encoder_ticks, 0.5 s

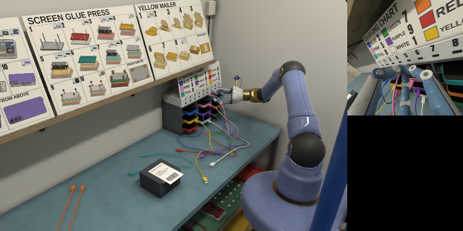R joints 56 55 7 81 90 77 14, 623 -306 186, 87 49 -7, 20 -47 -86, 0, tips 0 -11 146, 3 1 145, -9 6 146. Torso joints 460. Base. Camera -132 875 759, 59 -67 -45, -75 -66 0
2684,2669,2133,2966,3069,2919,2209,0,0,-11,146,3,1,145,-9,6,146,460,0,0,2048

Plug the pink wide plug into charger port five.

2684,2698,2149,2954,3097,2919,2197,0,0,0,140,-2,-1,142,4,-7,136,460,0,0,2048
